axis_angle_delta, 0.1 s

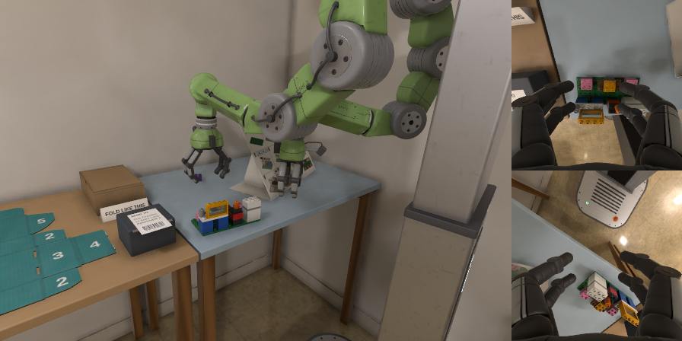R 274 19 126, 0 0 -100, -46 89 0, 66, tips 18 -41 143, 18 41 143, -18 41 143, -18 -41 143. L 489 150 140, 3 -2 -100, -29 -96 1, 64, tips 19 40 142, 18 -41 142, -18 -41 142, -18 41 142. Base. Camera -188 696 467, 62 -71 -34, -74 -67 3

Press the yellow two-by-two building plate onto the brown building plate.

right position: -1.1 -0.2 0.0; rotation: -0.25 0.97 0.01 0.1; gripper: 6.6; thumb: 0.0 0.1 0.0; index: 0.0 0.0 0.0; middle: 0.0 -0.1 0.0; ring: 0.0 0.1 0.0
left position: -2.2 -1.1 0.4; rotation: 0.70 0.44 0.57 0.9; gripper: 6.6; thumb: 0.0 0.3 0.1; index: 0.0 -0.1 0.1; middle: 0.0 0.0 0.1; ring: 0.0 0.0 0.1
base: 0.0 0.0 0.0
